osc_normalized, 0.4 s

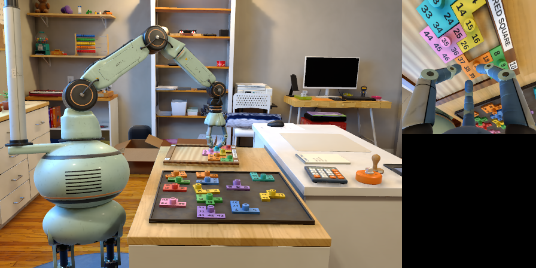R 38 -575 796, -2 1 -100, -99 -17 2, 33, tips 0 -25 147, 21 12 147, -21 12 147. Base. Camera -1521 -6 1197, 93 -30 -21, -30 -95 2

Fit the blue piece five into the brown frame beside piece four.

[-0.568, 0.104, 0.004, -0.004, -0.006, 0.001, 0.53, 0.000, 0.000, 0.000, 0.000, 0.000, 0.000, 0.000, 0.000, 0.000, 0.000, 0.000, 0.000]
